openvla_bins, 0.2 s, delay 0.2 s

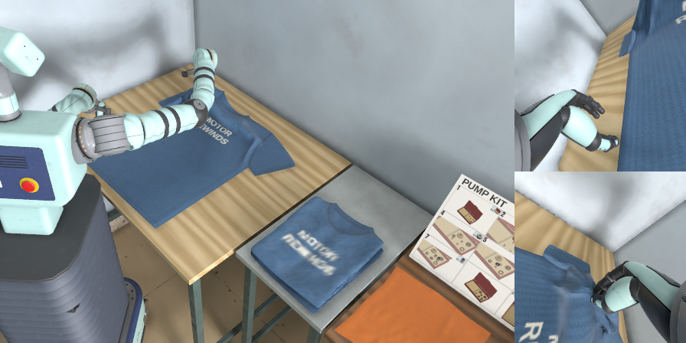R -228 -333 1836, -5 72 69, -24 -68 70, 1, tips 12 35 103, 16 48 105, 2 49 104. L -570 -181 1710, -5 72 69, 2 69 -72, 43, tips 13 -12 105, 18 -68 106, 4 -69 105. Base. Camera 1174, 5 -72 -69

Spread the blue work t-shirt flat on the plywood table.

128 128 128 128 128 128 0 128 128 128 128 128 128 128 128 128 126 143 119 129 121 121 131 127 142 130 128 119 130 128 124 129 128 128 128
